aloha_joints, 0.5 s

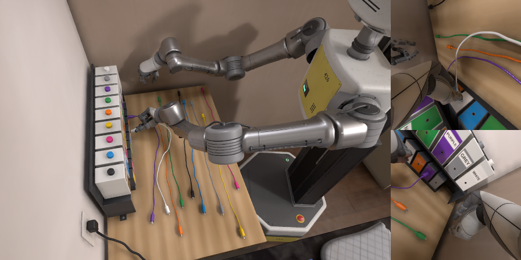R joints 44 18 -16 83 12 -82 5, 787 -246 116, 7 -25 -97, 97 26 0, 9, tips 16 33 134, 17 68 135, 7 48 80, -11 43 71. L joints 84 28 -113 78 19 -29 18, 803 6 67, 78 29 -55, -11 93 34, 0, tips 17 -39 136, 17 -60 137, 7 -48 67, -11 -47 60. Torso joints 644. Base. Camera 568 691 966, -2 -61 -79, -100 -3 4
[1.464, 0.492, -1.968, 1.366, 0.330, -0.515, 0.315, 0.00, 0.017, -0.039, 0.136, 0.017, -0.060, 0.137, 0.007, -0.048, 0.067, -0.011, -0.047, 0.060, 0.762, 0.317, -0.282, 1.443, 0.212, -1.439, 0.091, 0.08, 0.016, 0.033, 0.134, 0.017, 0.068, 0.135, 0.007, 0.048, 0.080, -0.011, 0.043, 0.071, 0.644, 0.000, 0.000, 0.000]

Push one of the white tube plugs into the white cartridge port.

[1.473, 0.492, -1.985, 1.378, 0.309, -0.524, 0.350, 0.00, 0.020, -0.066, 0.126, 0.022, -0.033, 0.126, 0.007, -0.049, 0.067, -0.011, -0.047, 0.060, 0.762, 0.317, -0.282, 1.443, 0.212, -1.440, 0.091, 0.08, 0.015, 0.033, 0.134, 0.016, 0.068, 0.136, 0.007, 0.048, 0.080, -0.011, 0.044, 0.071, 0.644, 0.000, 0.000, 0.000]
